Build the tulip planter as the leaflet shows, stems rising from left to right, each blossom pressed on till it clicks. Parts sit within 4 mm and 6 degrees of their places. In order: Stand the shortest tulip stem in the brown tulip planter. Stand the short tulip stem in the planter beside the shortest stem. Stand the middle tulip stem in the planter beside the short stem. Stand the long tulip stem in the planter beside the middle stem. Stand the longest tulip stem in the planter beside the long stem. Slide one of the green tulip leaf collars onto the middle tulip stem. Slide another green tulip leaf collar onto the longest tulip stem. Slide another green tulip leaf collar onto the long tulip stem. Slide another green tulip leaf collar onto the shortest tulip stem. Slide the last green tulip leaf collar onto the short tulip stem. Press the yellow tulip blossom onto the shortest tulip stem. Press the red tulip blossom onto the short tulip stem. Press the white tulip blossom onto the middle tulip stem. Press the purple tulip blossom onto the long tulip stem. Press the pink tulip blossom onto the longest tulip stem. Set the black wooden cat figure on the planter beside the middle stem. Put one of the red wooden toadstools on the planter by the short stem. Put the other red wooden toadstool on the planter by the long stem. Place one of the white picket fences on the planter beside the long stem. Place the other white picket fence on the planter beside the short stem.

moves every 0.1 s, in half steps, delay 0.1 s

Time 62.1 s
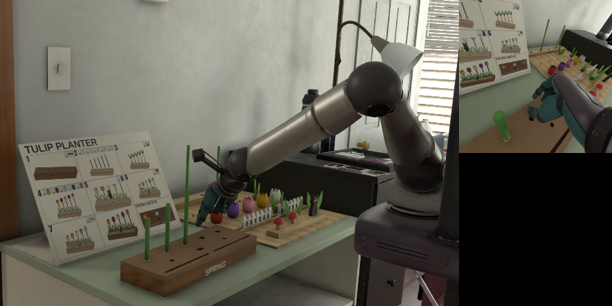C510 R486603584458591508503492600010t515529624i516564626m506543574r490540566l479539559e562512503

R518492638495520496500
R519492638495520496500
R519492638495520496500
R519494638493520495500
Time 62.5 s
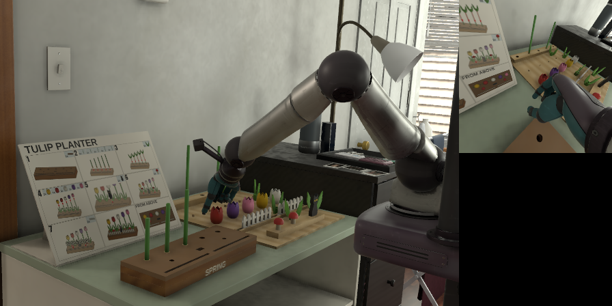C510 R489602607462592510514495599010t515529624i516564626m506543574r490540566l479539559e552508519

R519494638494518498500
R521494639494516498500
R522494637496512499500
R522494637496508499500
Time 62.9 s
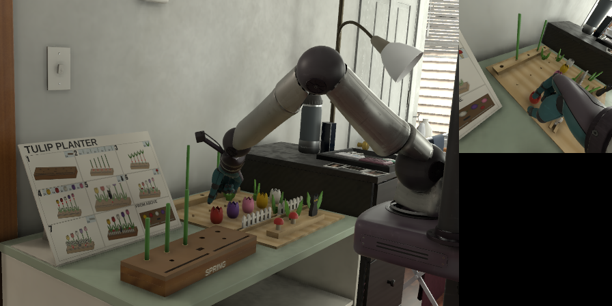C510 R492602633465593510525499597010t515529624i516564626m506543574r490540566l479539559e545507538

R522494637498506499500
R521494639
R519494638500504500500
R519494638e500508621
